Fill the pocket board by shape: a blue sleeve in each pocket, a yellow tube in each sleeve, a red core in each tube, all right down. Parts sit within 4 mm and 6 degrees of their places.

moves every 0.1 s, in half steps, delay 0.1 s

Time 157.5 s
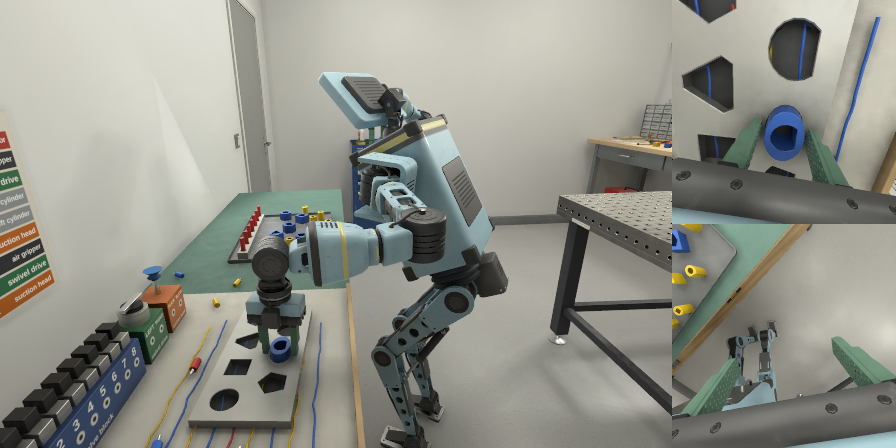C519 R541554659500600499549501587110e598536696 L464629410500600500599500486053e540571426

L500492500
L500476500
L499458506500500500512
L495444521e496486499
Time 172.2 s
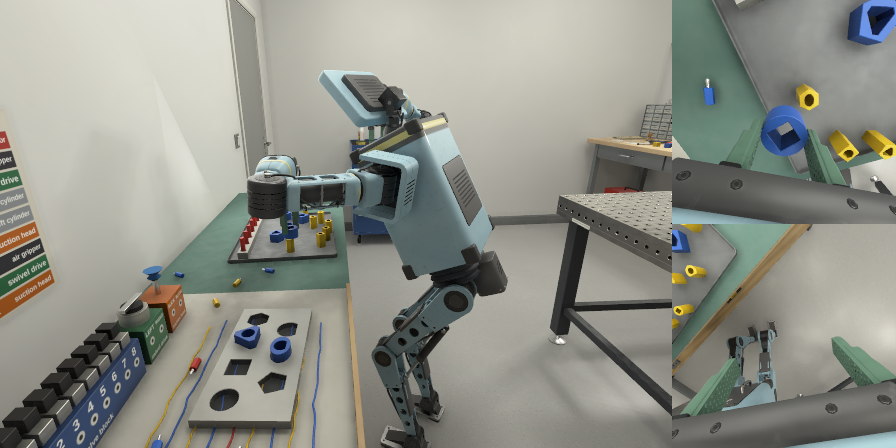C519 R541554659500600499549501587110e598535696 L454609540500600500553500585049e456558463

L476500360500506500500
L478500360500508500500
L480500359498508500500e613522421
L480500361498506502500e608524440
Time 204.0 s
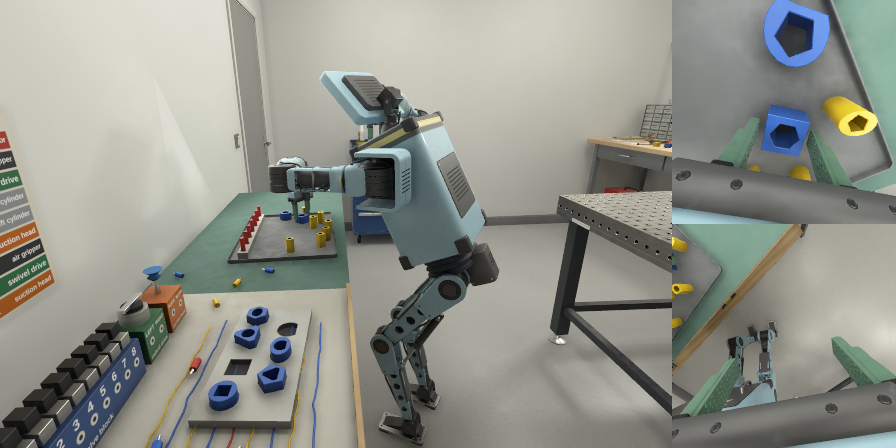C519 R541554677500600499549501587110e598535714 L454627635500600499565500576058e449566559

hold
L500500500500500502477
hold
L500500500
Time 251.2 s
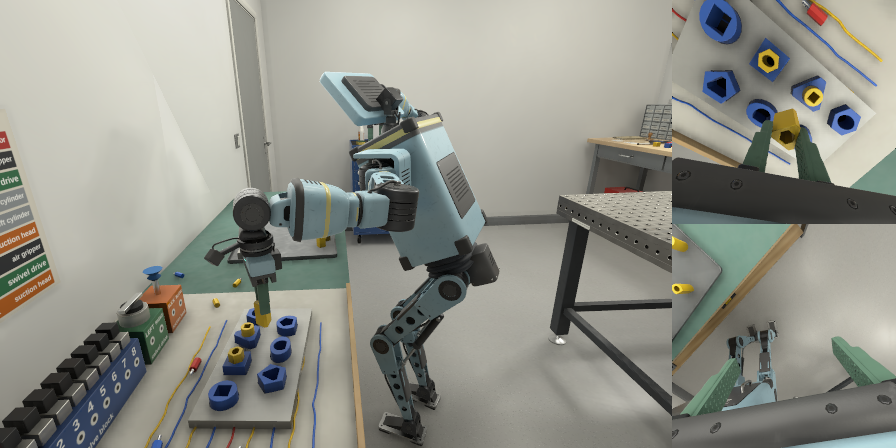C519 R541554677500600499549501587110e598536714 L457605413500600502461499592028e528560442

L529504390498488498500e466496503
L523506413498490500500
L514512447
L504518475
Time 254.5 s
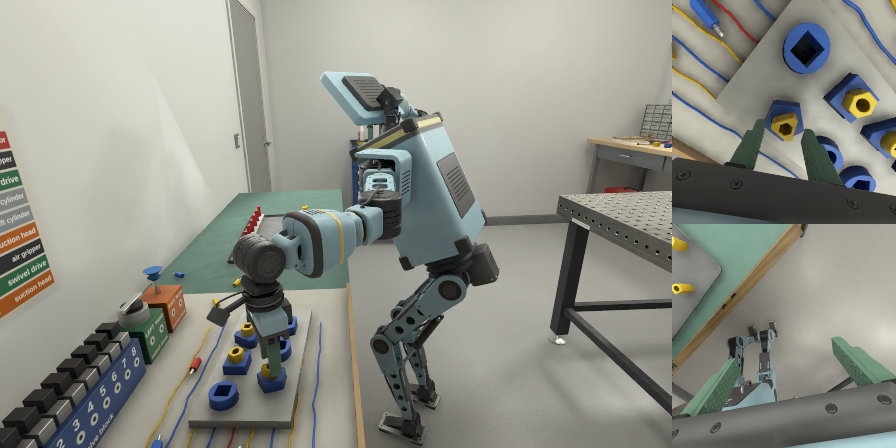C519 R541554677500600499549501587110e598536714 L464618390500600501454500589044e520564442

L464490564500506500500
L452498591500508500500e512506498
L445500612502510500500e508508501
L445500624502510500500e504504501
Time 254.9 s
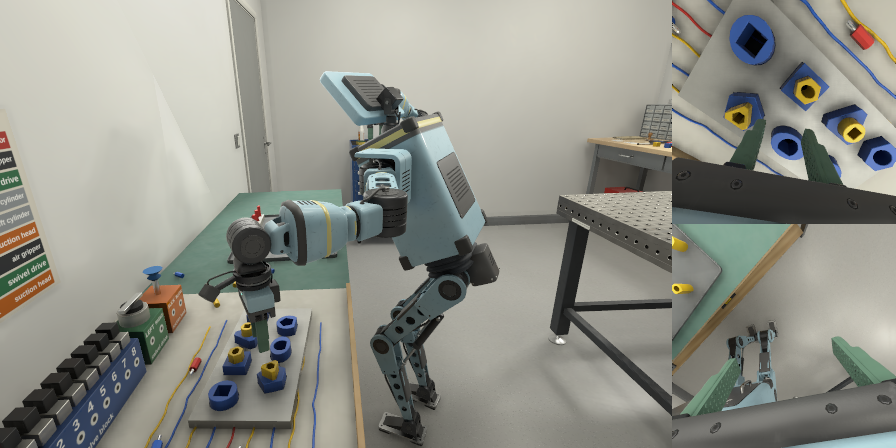C519 R541554677500600500549501587110e598536714 L455616406500600500458500591044e523563442

L452500631502510500500e496502501
L456500634502510500500e492502501
L463502635502510500500e480502501
L469500638502510500500e478500501
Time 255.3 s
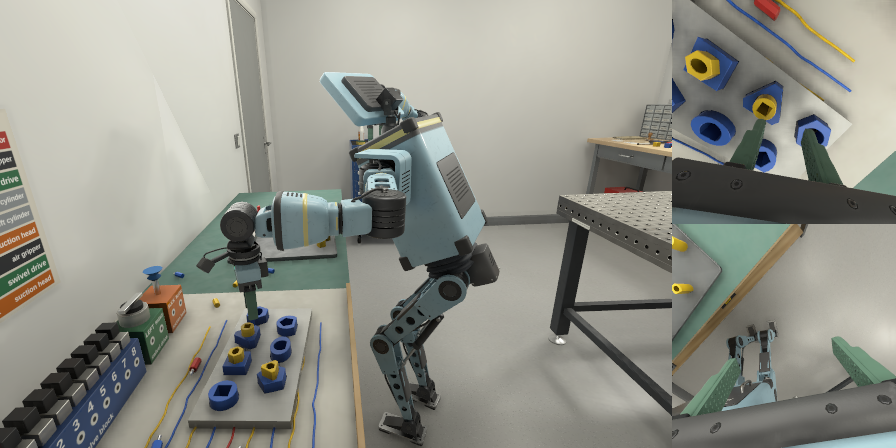C519 R541554677500600499549501587110e598536714 L445616434500600500465500594044e522563442

L477502639502512500500e472500502
L484502640502512500500e466500503
L490500641502510500500e460500504
L498500640500510500500e453500507
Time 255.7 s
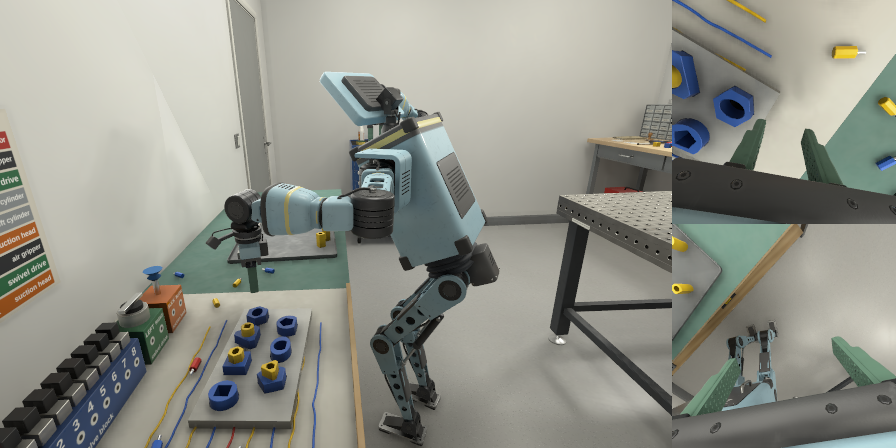C519 R541554677500600500549501587110e598536714 L440616464500600500473500596044e516563443

L504500639500510500500e445500511
L512500640502510500500e438500516
L518498639502512500500e428500521
L526502638502512500500e421502529
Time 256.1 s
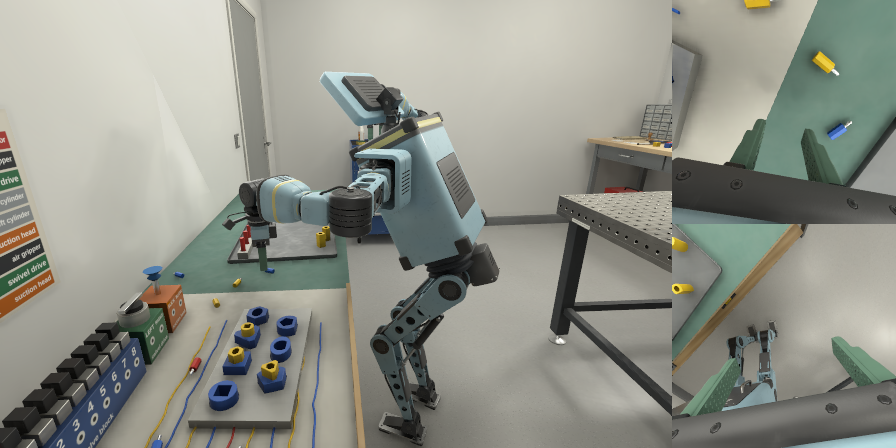C519 R541554677500600499549501587110e598536714 L442616494500600499480501598044e504563445

L530500637502510500500e415500536
L537502634502510498500
L543500631502510500500
L551500630500512500500
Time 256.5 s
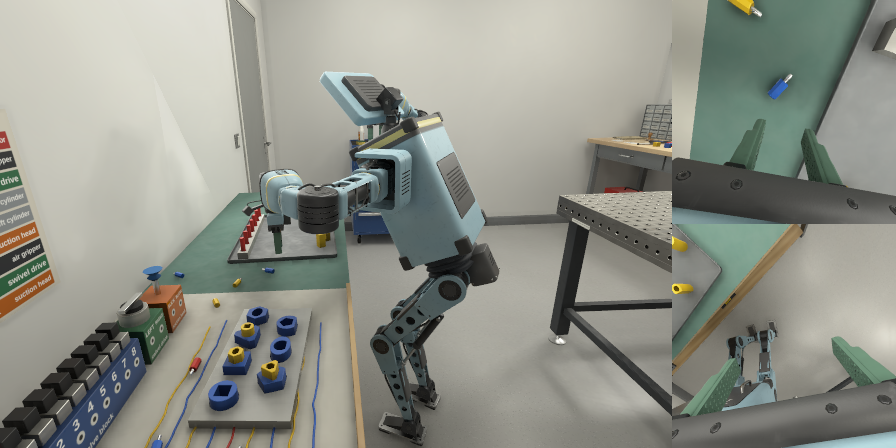C519 R541554677500600500549501587110e598536714 L449616523500600499488501599044e485563453

L558498626500512500500
L564500624502510498500e400498599
L569500619502510498500e406494612
L575500616500510500500e411496627
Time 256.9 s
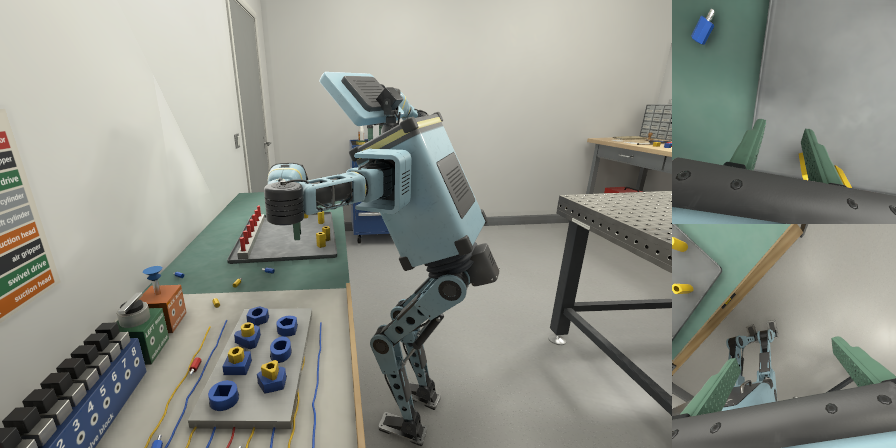C519 R541554677500600500549501587110e598536714 L461616550499600499497501600044e463563471

L580500611500510500500e421498644
L578502597500510498500e441500641
L569498578500508498500e463498623
L551498555502506500500
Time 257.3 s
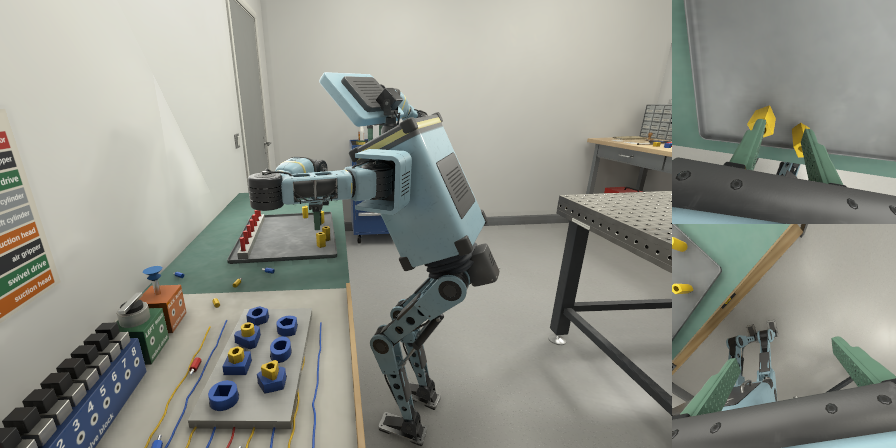C519 R541554677500600499549501587110e598536714 L478616573499600499504501600044e446563501

L529502530
L512502512
hold
hold
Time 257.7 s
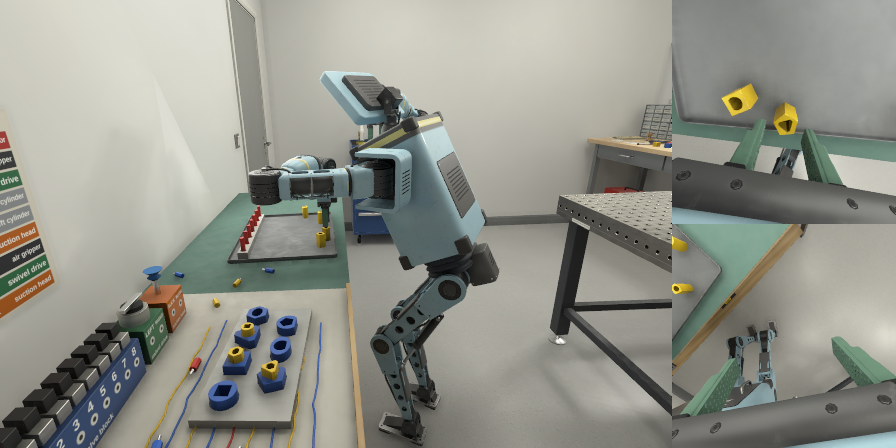C519 R541554677500600499549501587110e599535714 L483616579499600499506501600044e443563514

hold
L500508500
L498520500
L498526500
L500526500
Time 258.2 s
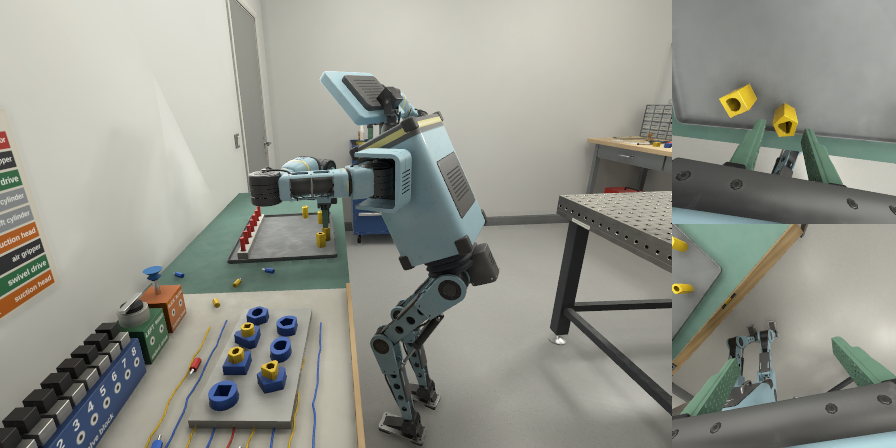C519 R541554677500600499549501587110e599535714 L483618579499600499506501600044e443564514

L500520500
L500512500
L500506500
hold
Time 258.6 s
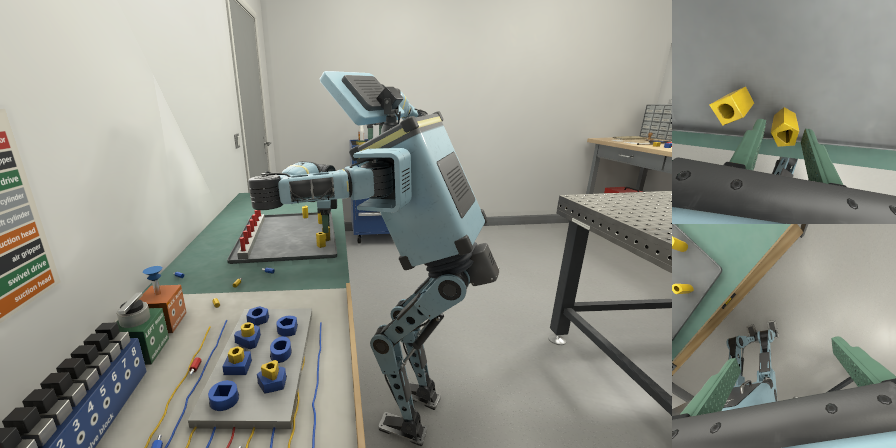C519 R541554677500600499549501587110e599535714 L483622579499600499506501600044e443567514

hold
L500500500500500500476
hold
L500502500
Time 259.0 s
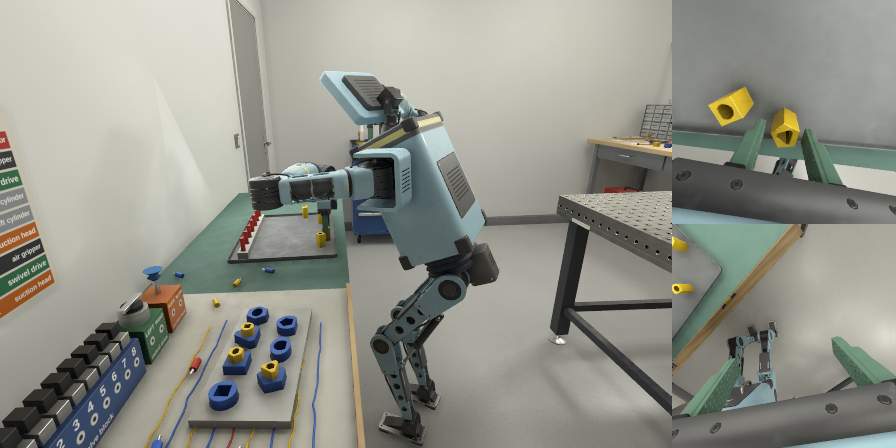C519 R541554677500600499549501587110e599535714 L483623579499600500506501600039e443567514

hold
hold
hold
L500484500
L500462500
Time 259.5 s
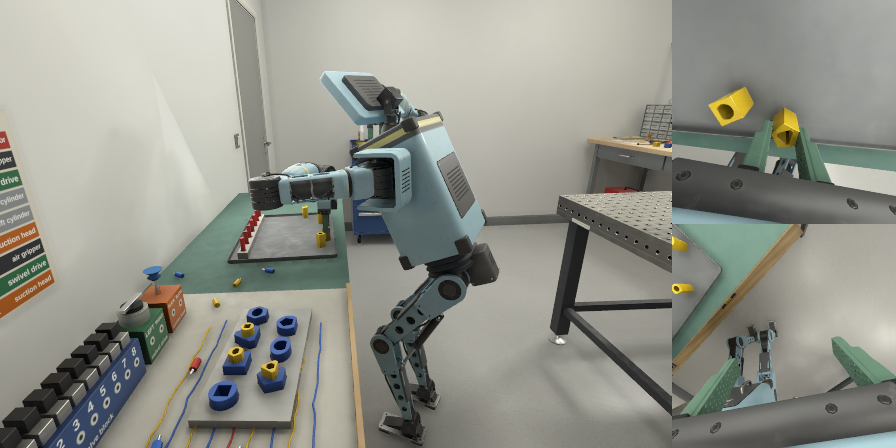C519 R541554677500600499549501587110e599535714 L483623579499600499506501600028e443567514

L495432495500502500500e501454492
L486414488500506500500
L466430467500514500500
L447460444500522498500
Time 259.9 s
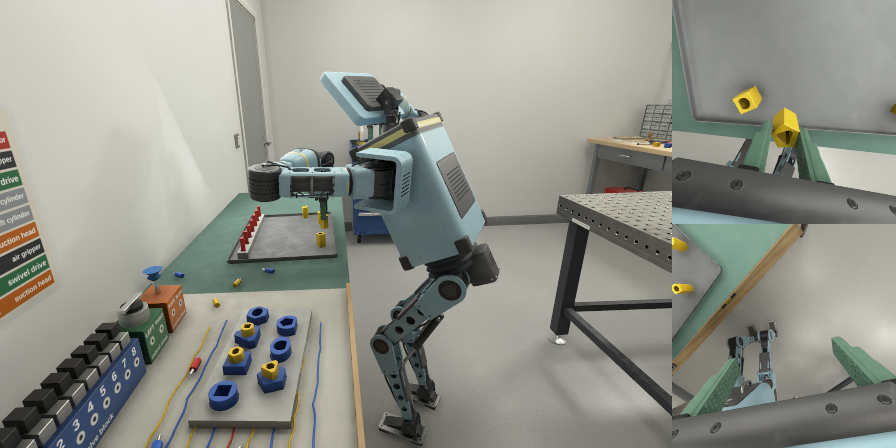C519 R541554677500600499549501587110e598536714 L481607577499600500510500600028e444559511

L428486416500530498500
L419496397500534500500
L423500385500538502500
L430500377498540502500
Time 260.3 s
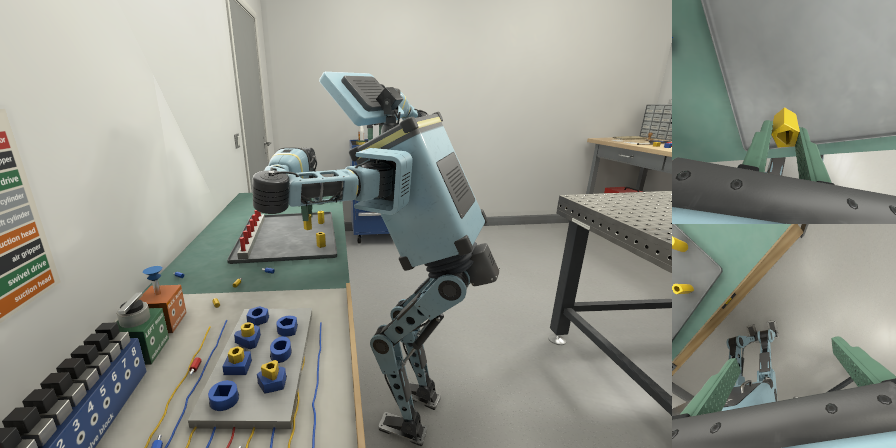C519 R541554677500600499549501587110e598536714 L466604558500600500532500595028e452560486

L438500374498540502500
L445502371498540502500
L453500366500540502500
L460500365500540500500e612502426
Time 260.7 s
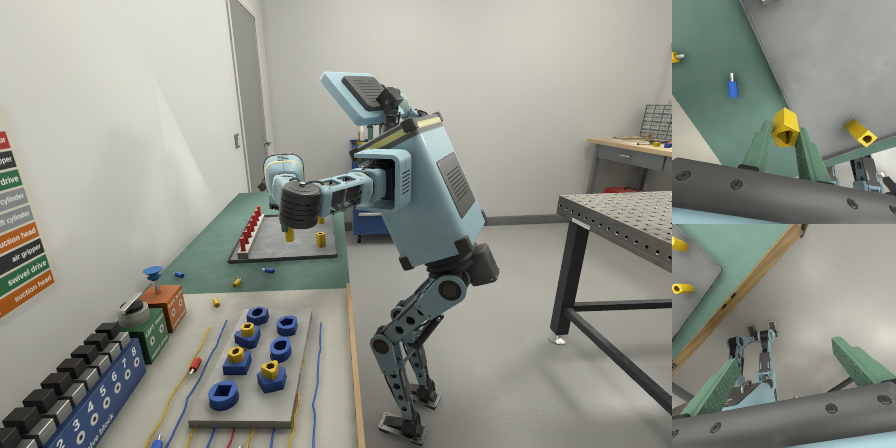C519 R541554677500600499549501587110e598536714 L453604530500600500558500581028e474562460

L470500363498540500500e608508440
L478500360498540502500e604512455
L488500358498540502500e604512463
L498502359498540500500
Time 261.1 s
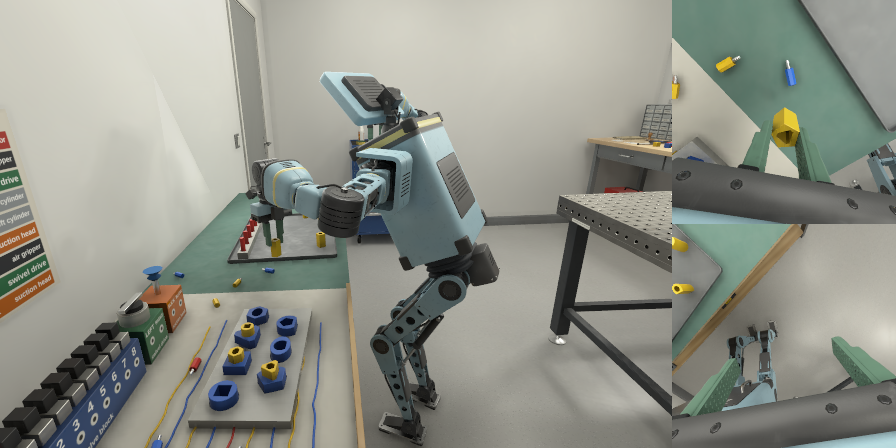C519 R541554677500600499549501587110e598536714 L448604500500600500579500561028e498563447

L506500359498540500500
L514500360498540500500e585488489
L523500361498540500500
L531500362498540500500
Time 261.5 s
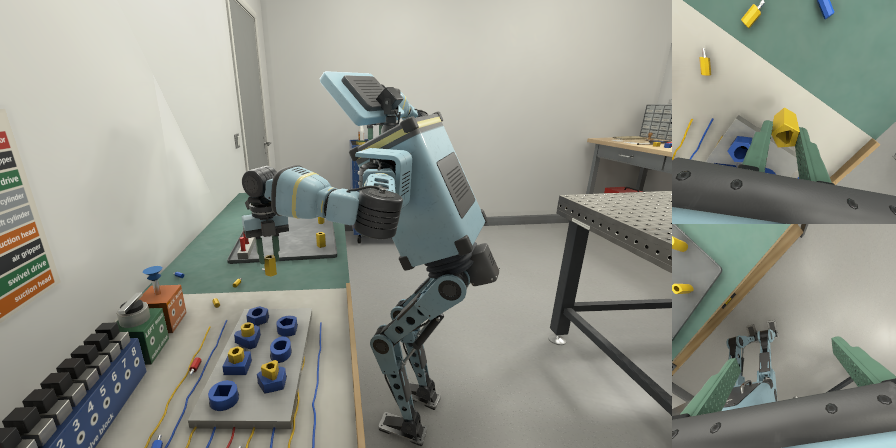C519 R541554677500600499549501587110e598536714 L450605469500600500594500535028e519563443

L540498366498540500500
L547500373498538500500e557504503
L546504392498534500500e549508504
L541510415498528500500e537506504
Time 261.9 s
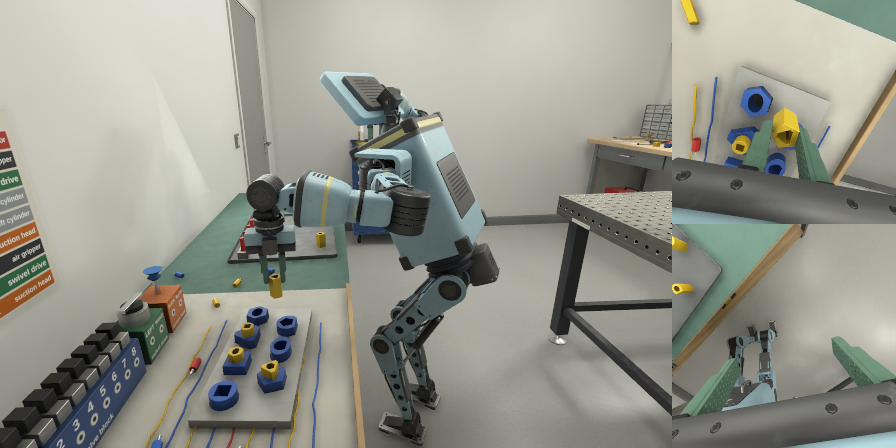C519 R541554677500600499549501587110e598536714 L459604441500600500600500508028e534562443

L526516447498518500500
L514520473500508500500
L503514491
hold
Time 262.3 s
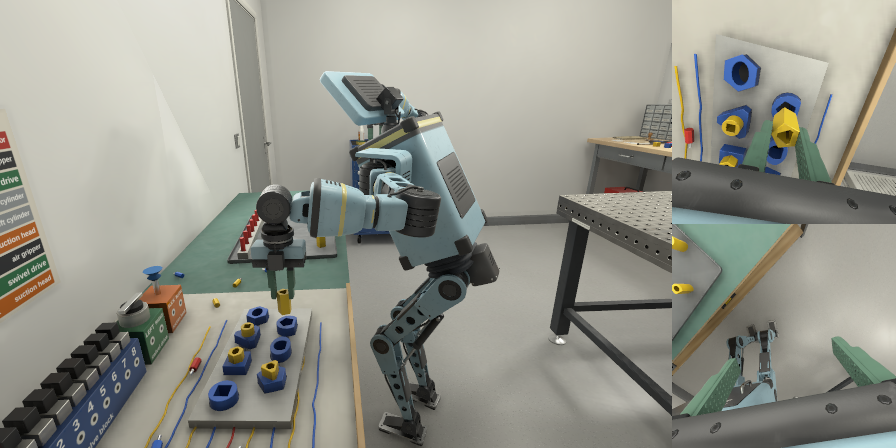C519 R541554677500600499549501587110e598536714 L465608431500600500600500497028e540564443

hold
L500500502
hold
L500510502
L502520502
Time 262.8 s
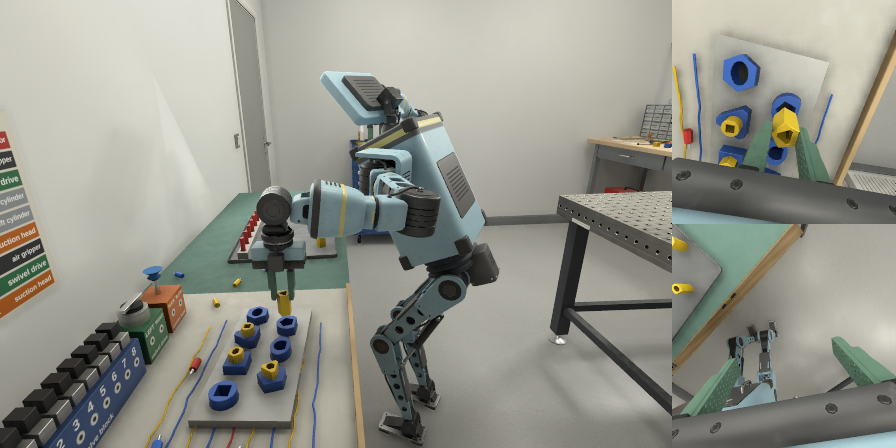C519 R541554677500600499549501587110e598536714 L465608431500600500600500497028e540564443

L502524500
L500522500
L500518500
L500514500
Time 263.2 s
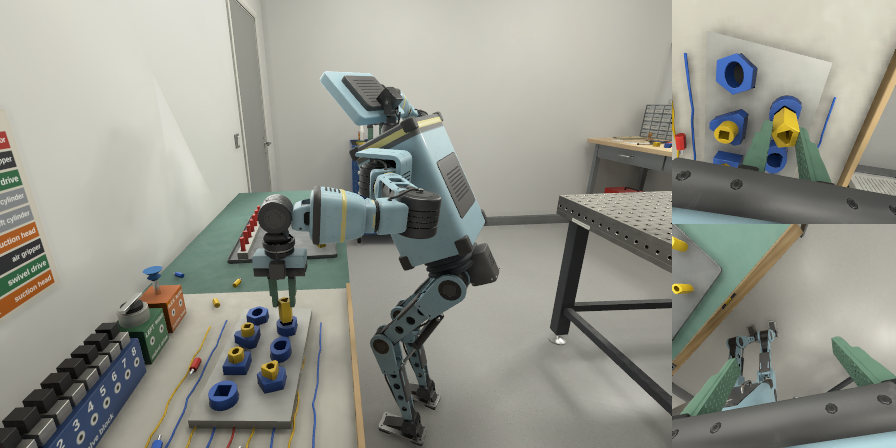C519 R541554677500600499549501587110e598536714 L465613432500600500600500497028e541565444

L500516500e498512500
L500522500
L500530500
L500532500
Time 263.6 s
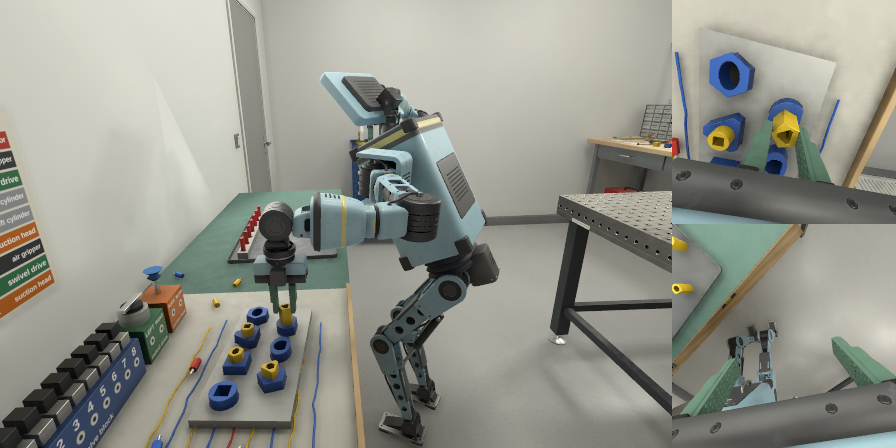C519 R541554677500600499549501587110e598536714 L465618431500600500600500497028e541566444

L500528500
L500520500
L500510500
hold
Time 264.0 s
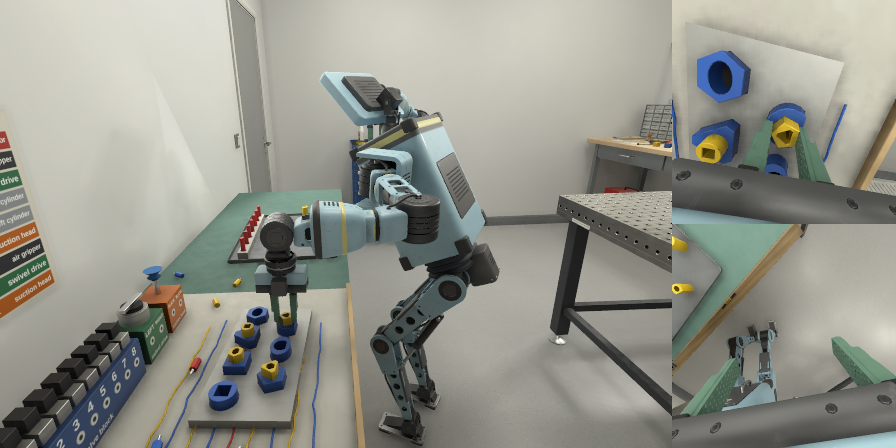C519 R541554677500600499549501587110e598536714 L465623432500600500600500497028e541567444

hold
L500502500500500500511
hold
L500502500
hold
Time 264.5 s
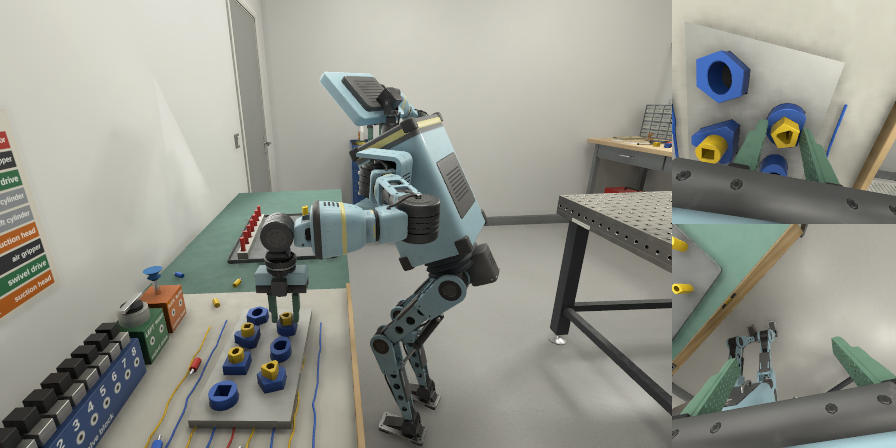C519 R541554677500600499549501587110e598536714 L465623432500600500600500497039e541567444

L500490500
L500474500e500498500
L499464506e496494499
L494464515e496490499
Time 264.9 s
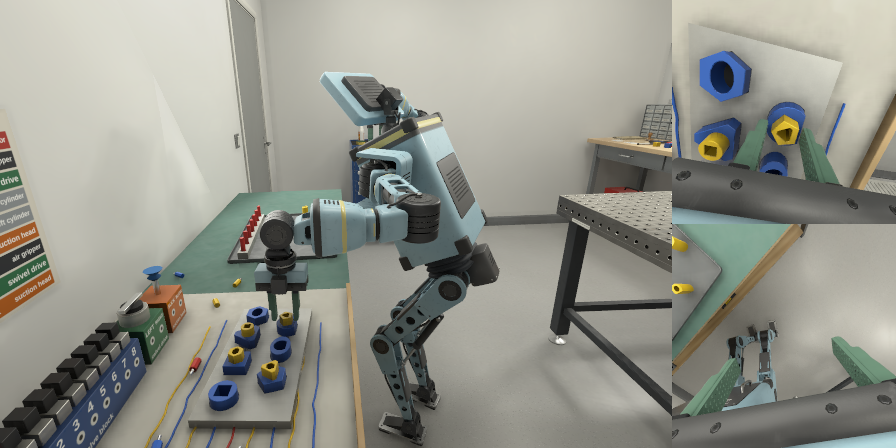C519 R541554677500600499549501587110e598536714 L465621431500600500600500497039e541567444

L486474539500502500500e488496498
L477488570500504500500
L469496598500504500500
L466502619502504498500e459500494
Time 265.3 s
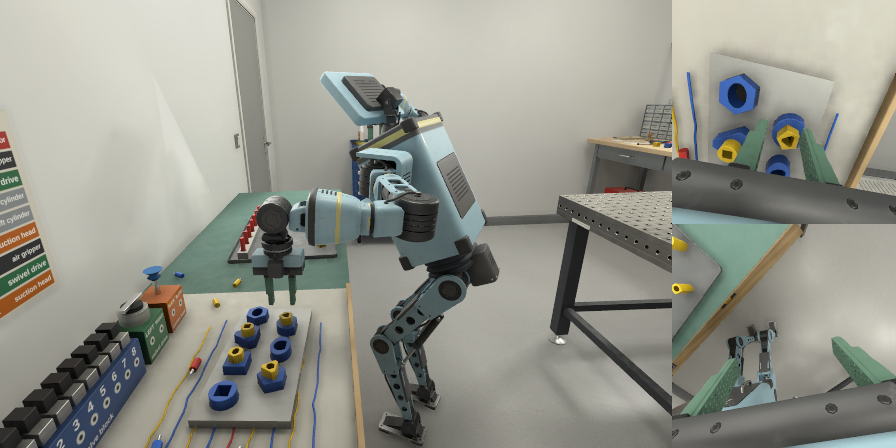C519 R541554677500600499549501587110e598536714 L462615440499600500600501495039e539566443

L466502631502506500500e446502494
L469500635500506500500e437500496
L473500636500506500500e423498500
L477502637502506500500e412500506
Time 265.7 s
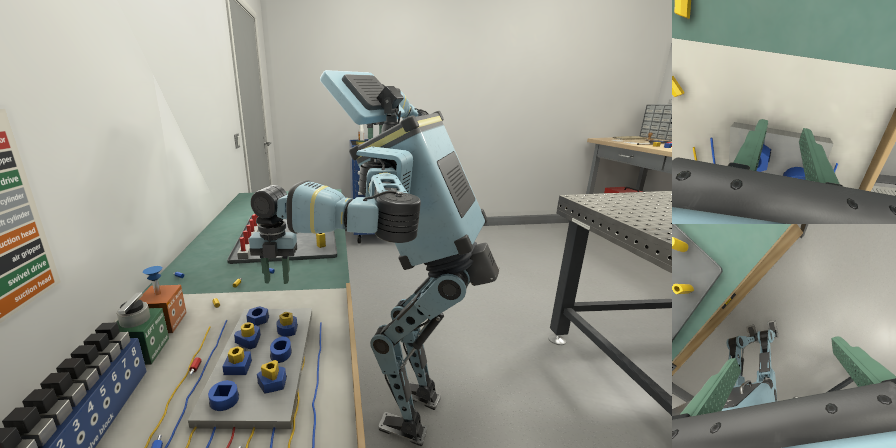C519 R541554677500600500549501587110e599535714 L454615467499600499600500492039e527565442

L481498639502506500500e405496511
L487500638502506500500e394494521
L492500639502506500500e387494530
L492498639502506500500e381492541
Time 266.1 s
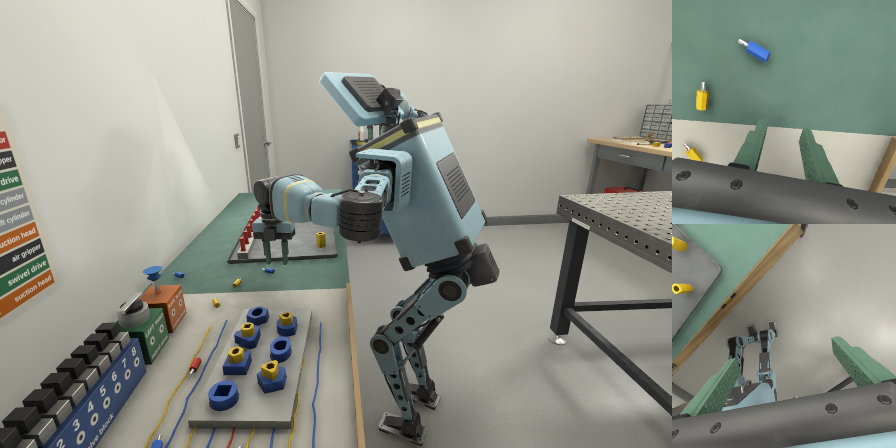C519 R541554677500600499549501587110e598536714 L450615497500600499599500487039e506565445

L497502638502506500500
L502500639500506500500
L508500638500506500500
L512500638502506500500e386492599
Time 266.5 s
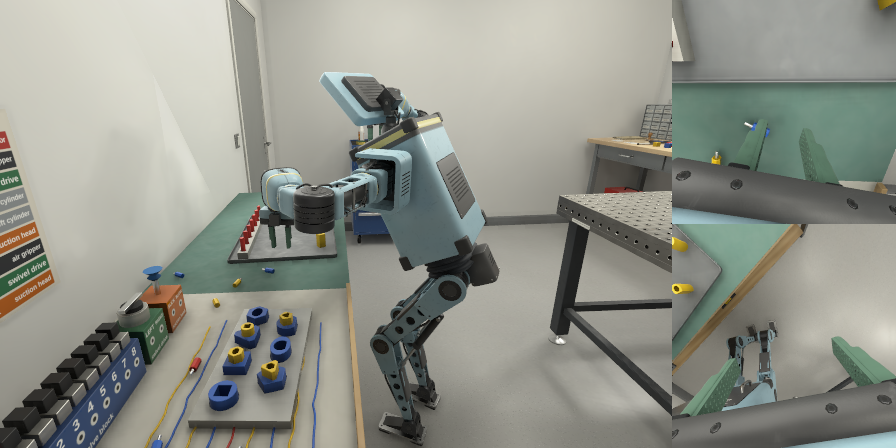C519 R541554677500600500549501587110e598536714 L449615527500600499598500483039e479563456

L516500637502506500500e396490612
L518500637500506500500e404490624
L523502636500506500500e418494632
L527500635502506500500e434496636
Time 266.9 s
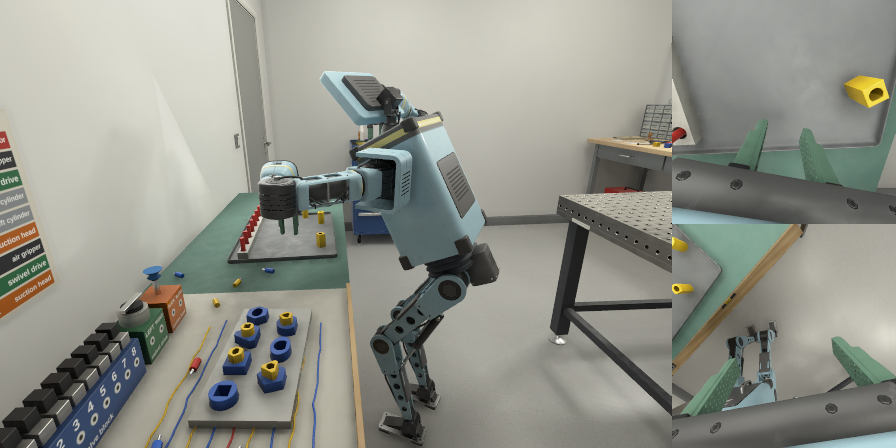C519 R541554677500600500549500587110e598536714 L452615557500600499598500478039e456562481

L531498635502506500500e449498640
L535500632502506502500e464496641
L539500632500506502500e476500642
L543498633500506500500e490498641
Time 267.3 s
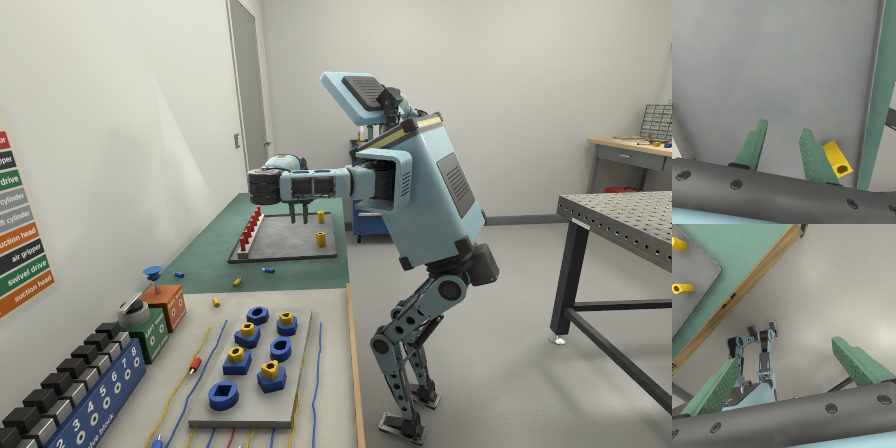C519 R541554677500600500549500587110e598536714 L458615586499600499597500474039e444561511

L547500630502506500500e506498643
L551500628502506500500e517498635
L548500614502506500500e525500622
L543502592500506500500
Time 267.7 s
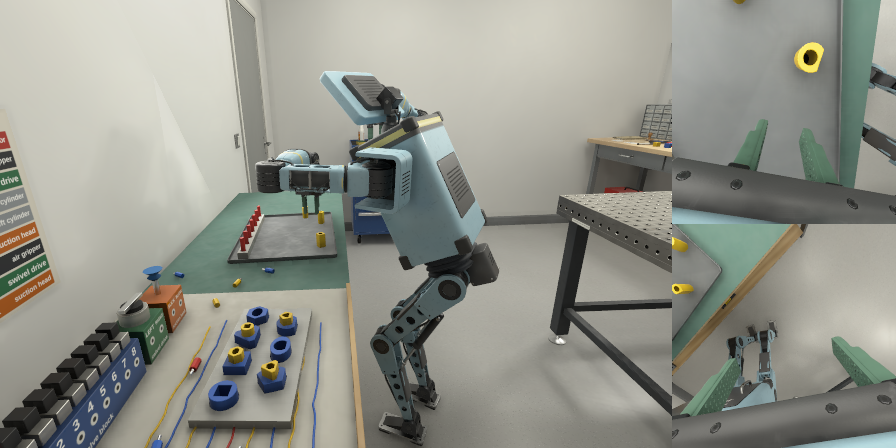C519 R541554677500600500549500587110e598535714 L468615615499600499595500470039e444560542

L531500566502504502500
L518506536
L506506515
hold
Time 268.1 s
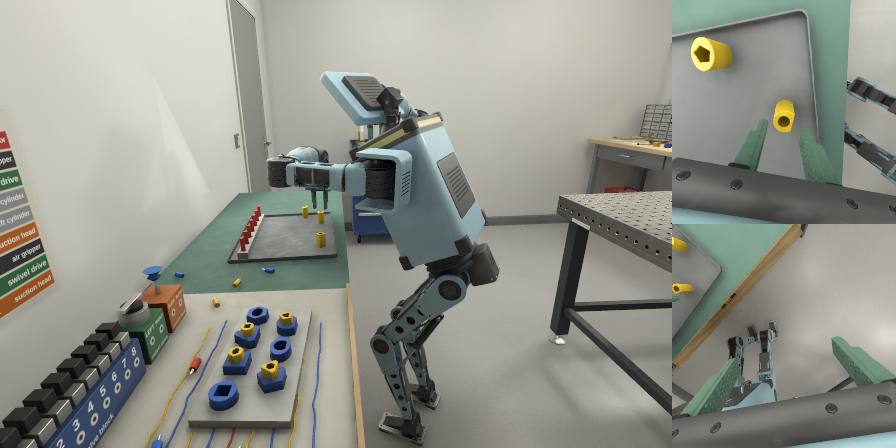C519 R541554677500600499549501587110e598536714 L476616630499600499594501467039e449561558

L498500500
hold
hold
L498508500
L496518501
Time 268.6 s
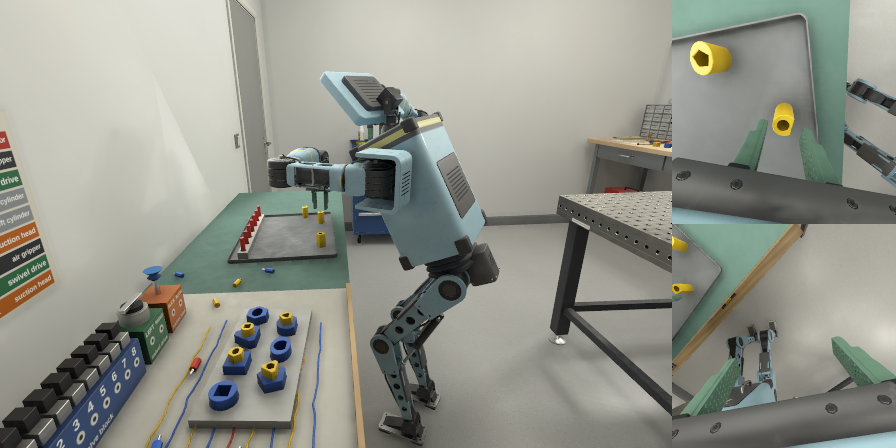C519 R541554677500600499549501587110e598536714 L476616630499600500594501467039e449561558

L496526499
L498528500
L500522500
L500512500
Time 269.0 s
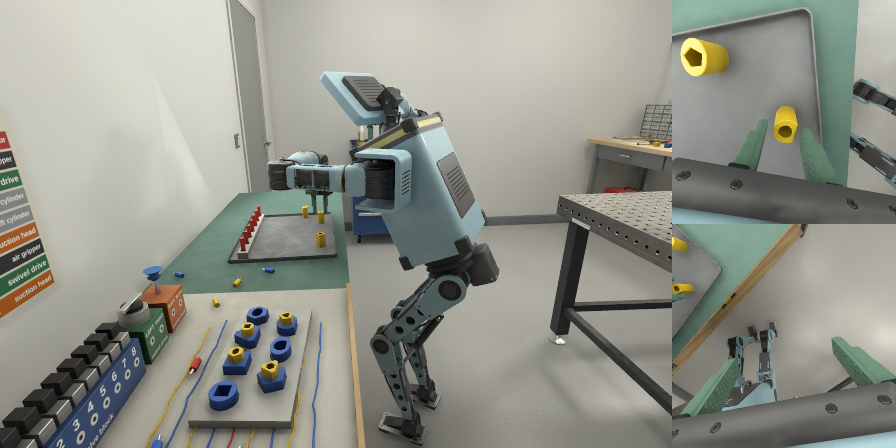C519 R541554677500600499549501587110e598536714 L475621630499600500594501467039e449564558

L500504500
hold
L500500500500500500477
L500502500
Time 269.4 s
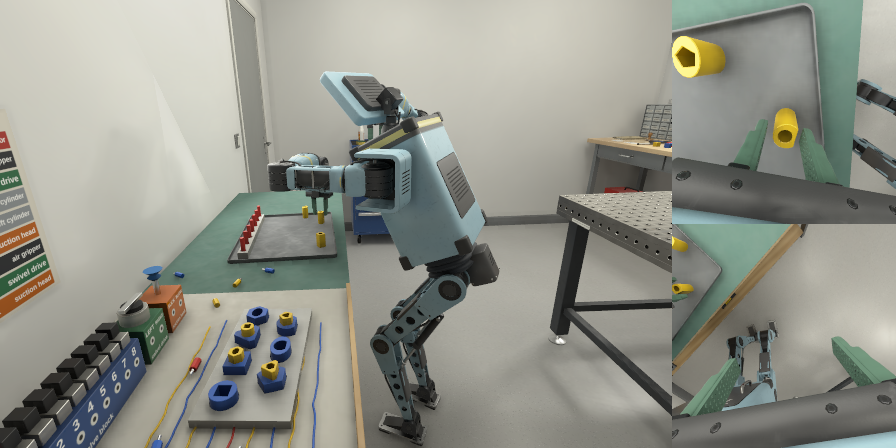C519 R541554677500600499549501587110e598536714 L475623630499600500594501467039e449564558

hold
hold
hold
hold
L499484496
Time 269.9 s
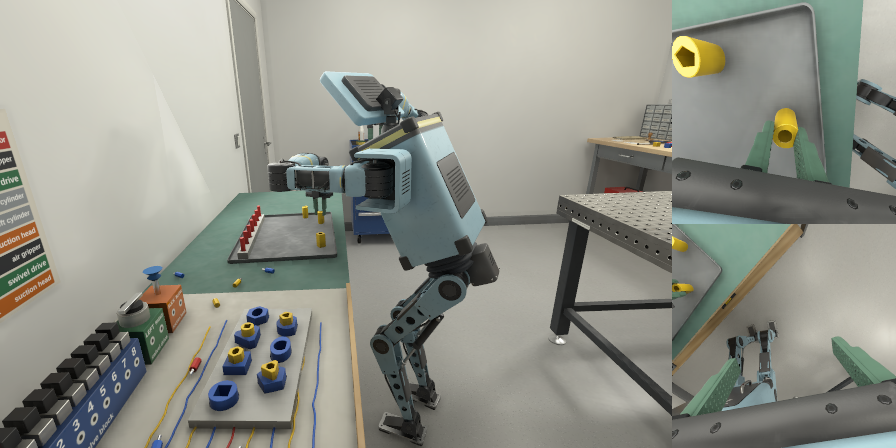C519 R541554677500600499549501587110e598536714 L475623630499600500594501467025e449565558

L494460489
L482428464500498500500
L472412436
L461430405500496500500
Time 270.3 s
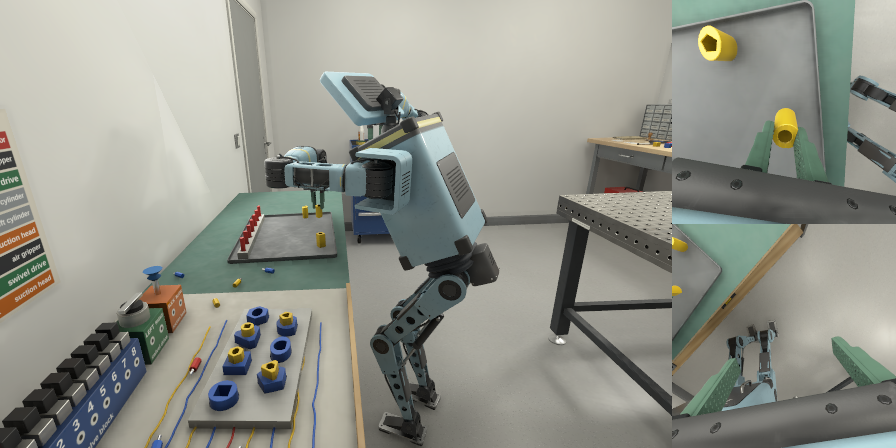C519 R541554677500600499549501587110e598536714 L473612625499600500595501468025e448560555

L453464380498494498500e477478378
L449486366498494498500
L452496364500496500500
L458502361500496500500
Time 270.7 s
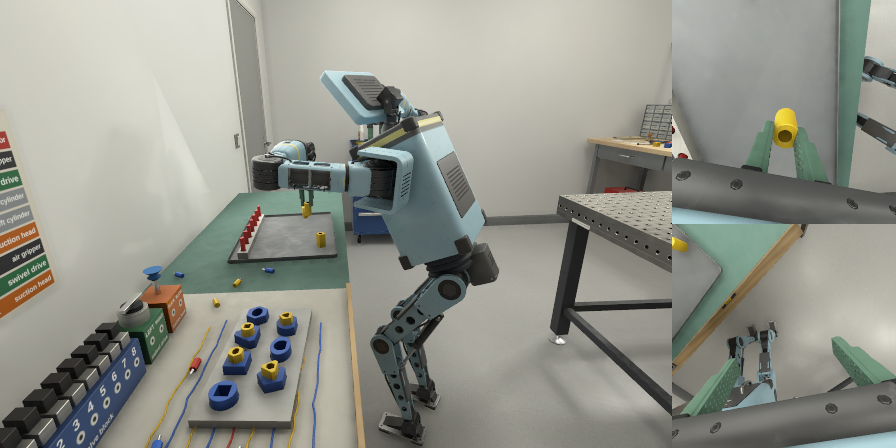C519 R541554677500600499549501587110e599535714 L463604599499600500596501471025e443555529

L459500359498494500500
L461500358498494498500
L465502358498494498500
L471502357498494500500
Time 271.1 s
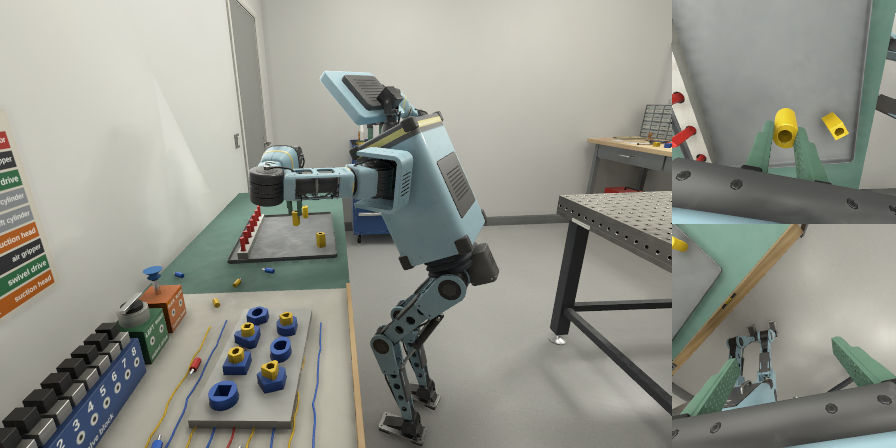C519 R541554677500600499549501587110e599535714 L454604569499600500597501475025e448558497

L475500356500494500500
L477500356500494500500
L481500355
L485500355498496500500
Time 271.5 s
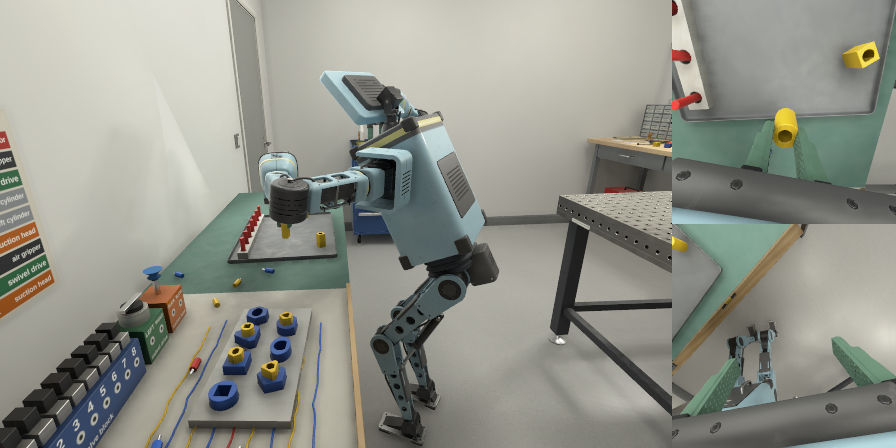C519 R541554677500600499549501587110e599535714 L449604538499600501598501479025e467561467

L489500356498494500500e617514421
L491500356498494500500e617520435
L496500357500494500500e614520452
L500498356500494500500e606516465
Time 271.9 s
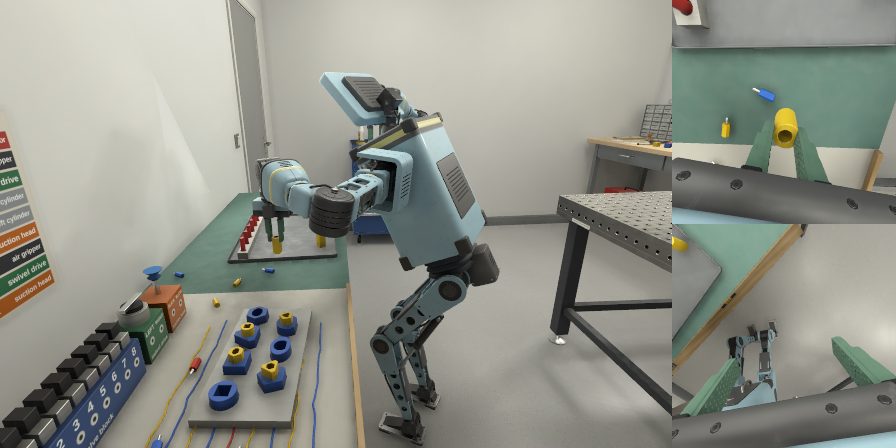C519 R541554677500600499549501587110e598536714 L448604506499600500599501483025e493564449

L503500354498494500500e601510474
L509500355498494500500e593490483
L514502356498494500500e589476488
L516500356498494500500e576474494
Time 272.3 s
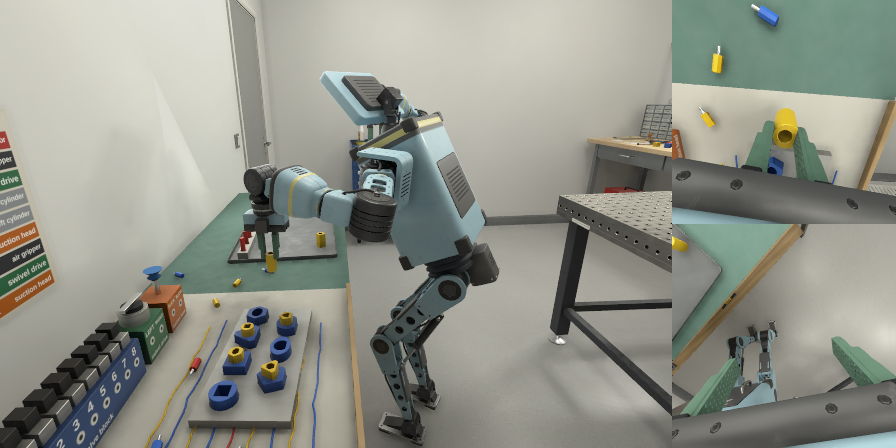C519 R541554677500600499549501587110e598536714 L450604475500600501599500487025e516565443

L518498355498494500500
L522500355498494500500
L526498356498494500500e539498502
L532500359498496500500e527500502
